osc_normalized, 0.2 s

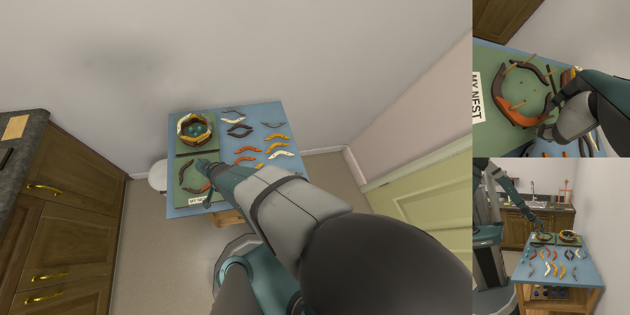R 0 496 104, 16 6 -98, -33 94 0, 15, tips 15 26 125, 15 68 126, 6 44 74. Base. Head 62 63. Camera -31 228 740, 21 40 -89, 88 -47 0

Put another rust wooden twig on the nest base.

[0.233, 0.098, 0.049, 0.035, -0.070, -0.011, 0.69, 0.000, 0.000, 0.000, 0.000, 0.000, 0.000, 0.000, 0.000, 0.000, 0.000, 0.000, 0.000, 0.000, 0.000]
